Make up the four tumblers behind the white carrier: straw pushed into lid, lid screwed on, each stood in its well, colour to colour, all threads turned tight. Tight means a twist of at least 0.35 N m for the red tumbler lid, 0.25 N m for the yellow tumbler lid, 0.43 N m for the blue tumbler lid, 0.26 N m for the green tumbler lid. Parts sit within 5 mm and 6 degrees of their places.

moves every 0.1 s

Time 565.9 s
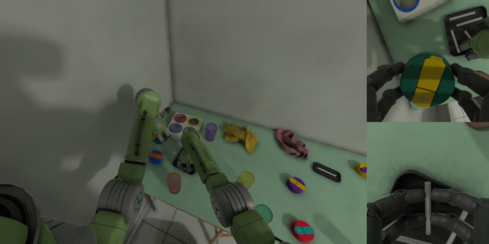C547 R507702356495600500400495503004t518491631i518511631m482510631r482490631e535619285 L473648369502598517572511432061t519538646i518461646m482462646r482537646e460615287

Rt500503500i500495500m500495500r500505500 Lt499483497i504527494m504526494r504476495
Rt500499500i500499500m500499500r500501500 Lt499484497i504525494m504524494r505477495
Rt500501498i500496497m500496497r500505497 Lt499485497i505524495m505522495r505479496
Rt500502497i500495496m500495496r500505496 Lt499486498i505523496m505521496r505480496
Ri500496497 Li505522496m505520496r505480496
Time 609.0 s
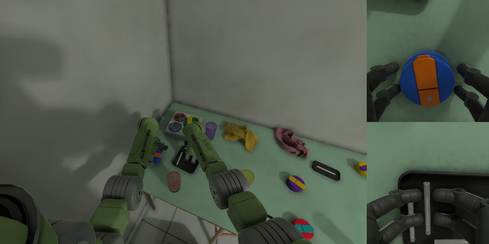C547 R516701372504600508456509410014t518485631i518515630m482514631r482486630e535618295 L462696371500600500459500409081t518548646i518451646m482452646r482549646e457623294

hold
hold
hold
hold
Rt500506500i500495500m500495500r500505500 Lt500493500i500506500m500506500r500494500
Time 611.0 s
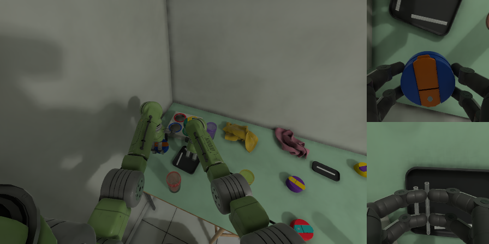C547 R517692372499600509457508410000t518492630i518508630m482508630r482492630e537621293 L475671372507600501488502401063t519539646i518460646m482462646r482538646e460614294

R516457493504493523500t500506496i500490494r500511493 L549452500497469491500
R522456490507490533500m500489493 L551453498497468491500
R526455488510488541500 L551452496496469491500
R526455487513488544500 L551453493495469490500
R526455487515489545500 L551453491494469490500e513483501
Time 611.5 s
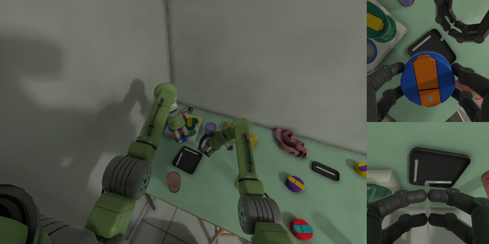C547 R526669367438576519472501404000t518492630i518508630m482508630r482492630e554628280 L501646371522597503543493410063t519539646i518460646m482462646r482538646e465598295

R524456487517490545500 L549454489493469490500e514490502
R520458488517492542500 L547455488492470490500e515491502
R513459490515495537500 L546456487492472491500e515489502
R505464493512497528500e510498500 L538463487492477492500e513493502
R497474496507498517500e504497502 L527473489494483494500e509492501
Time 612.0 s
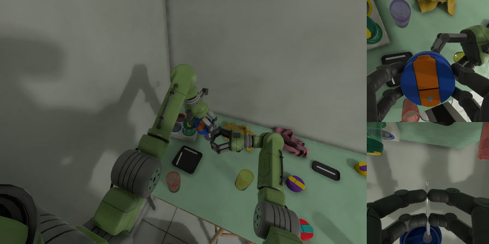C547 R532647363405520523479512403000t518492630i518508630m482508630r482492630e565630275 L524625365535594504577474441063t519539646i518460646m482462646r482538646e473593295

R494484498503499509500e500499502 L515485493496490496500
Re500501502 L505494496498496498500
hold
hold
R499499499
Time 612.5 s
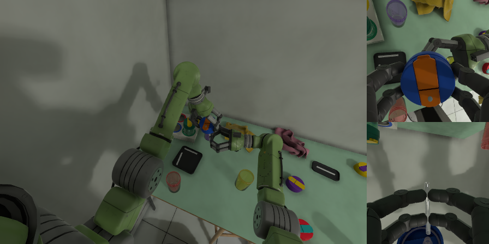C547 R531644362404515523479512403001t518491630i518508630m482508630r482491630e565630275 L527622364537593504579471447063t519539646i518460646m482462646r482538646e474591295

hold
hold
L498499499
R498499499
L498500499
hold
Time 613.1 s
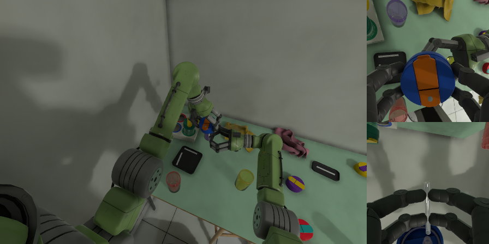C547 R530644362404515523479512403001t518491630i518508630m482508630r482491631e565630275 L527623364537593504579471447063t519539646i518460646m482462646r482538646e474591295

L499499499
B500500499
B500503490
B501507473
B502511454
B503514442
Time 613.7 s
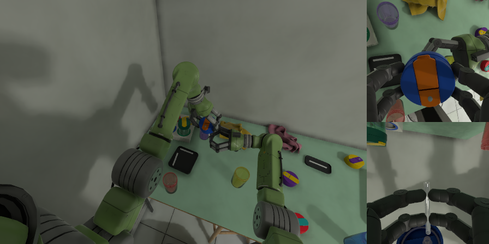C547 R530644363404515523479512403002t518491630i518508630m482508630r482491631e565630275 L527622364537593504579471447063t519539646i518460646m482462646r482538646e474591295

B503515438
B503514442
B502511453
B501507469
R500499498 B500503485
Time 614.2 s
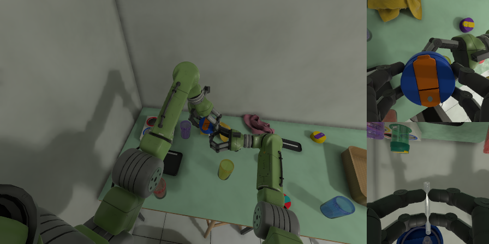C547 R531644362404516523479512403002t518491630i518508630m482508630r482491631e566630275 L527622364537593504579471447063t519539646i518460646m482462646r482538646e474591295

B499503486
B499507471
B499512452
B499515440
B499516438
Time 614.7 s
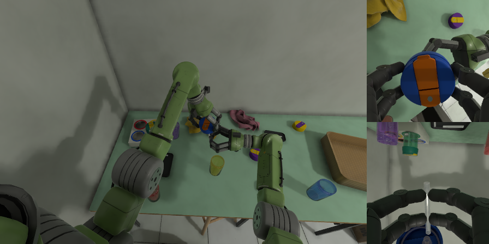C547 R530644362404515523479512403002t518491630i518508630m482508630r482490631e565630273 L527622364537593504579471447063t519539646i518460646m482462646r482538646e474591296

B499514443
B499511456
B499506473
hold
hold
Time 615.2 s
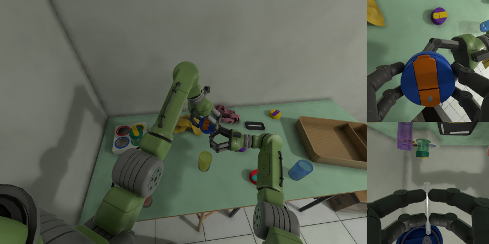C547 R531644362404516523479512403002t518491630i518508630m482508630r482490631e566630275 L527622364537593504579471447063t519539646i518460646m482462646r482538646e474591295

hold
hold
hold
R497493500500500501500 Lt499487498i501520497m501517498r501483498
R497488501 Li501520497m501517498r501483498
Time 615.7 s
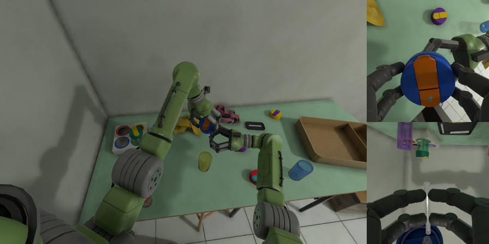C547 R530644362404515523479512403002t518491630i518508630m482508630r482490631e565630275 L527622364537593504579471447063t519539646i518460646m482462646r482538646e474591295

R497488501 Li501520497m501517497r501482497
R497491499 Li501520497m501517497r501482497
R497493498 Li501520497m501517497r501482497
R497495499 Li501520497m501517497r501482497
R497497499 Li501520497m501517497r501482497
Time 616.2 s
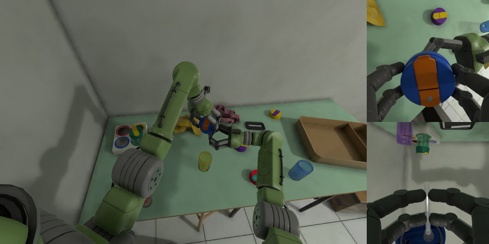C547 R529639363404515523479512403002t518491630i518508630m482508630r482491631e565630275 L527622364537593504579471447063t518539646i518460646m482462646r482538647e474591295

R496498500 Li501520497m501517497r501483497
R496499500 Li501520497m501517497r501483497
R496499500 Li501521497m501517497r501483497
R496499500501500500500 Li501521497m501517497r501483497
R496499499500500499500 Li501521497m501518497r501483497
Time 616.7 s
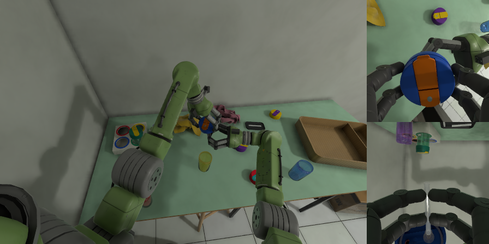C547 R528639363404514523479512403002t518491630i518508630m482509630r482491630e564630275 L527622364537593504580471447063t518539646i518459646m482462646r482538646e474591295

R499497499499500495500 Li501521496m501518497r501483497
R502496498498501491500 Li501521496m501518497r501483497
R504495497498502489500i500488492
R504495497498502488500
R503495498498501490500
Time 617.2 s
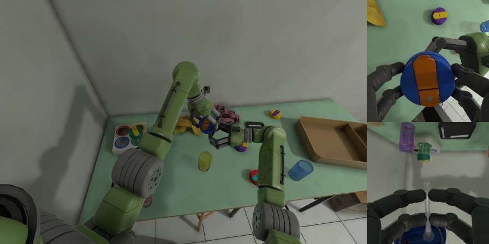C547 R530638363407527524479512403002t518491630i518508630m482509630r482491630e564628274 L527622364537593504579471447063t518539646i518459646m482462646r482538646e474591295

R502497498498500493500
R501498499499500496500
hold
hold
hold
R498496498
